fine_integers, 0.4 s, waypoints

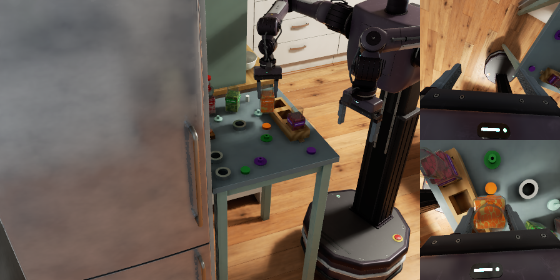R 353 -325 1003, 14 20 -97, 82 -57 0, 57. L 488 215 1195, 0 0 -100, 0 -100 0, 110. Base. Camera 1537 904 2058, -46 -65 -60, -80 60 -3
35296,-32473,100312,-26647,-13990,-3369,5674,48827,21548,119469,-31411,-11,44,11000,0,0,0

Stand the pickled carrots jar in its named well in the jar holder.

26473,-35282,100151,-24102,-17553,-2856,4713,48764,21578,119484,-31417,-9,28,11000,-7,-8,-2
